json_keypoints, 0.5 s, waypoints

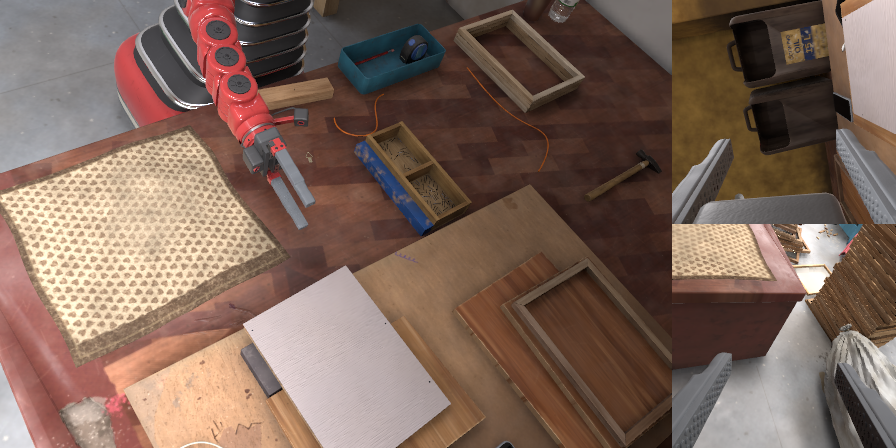R 455 -46 249, 49 68 -55, 87 -40 28, 80. L 266 790 290, 3 99 -13, -10 -12 -99, 80. Camera 624 1158 1042, -43 -36 -83, -81 55 19
{"right": {"points": [396.6, -127.4, 315.3, 411.4, -26.3, 234.9, 498.7, -65.9, 263.4]}, "left": {"points": [262.3, 670.9, 305.4, 260.7, 783.8, 240.8, 270.7, 796.1, 339.6]}}

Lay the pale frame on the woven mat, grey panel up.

{"right": {"points": [396.2, -127.7, 315.6, 411.0, -26.6, 235.3, 498.3, -66.2, 263.8]}, "left": {"points": [284.5, 656.0, 298.6, 281.4, 766.8, 230.7, 281.0, 782.2, 329.5]}}
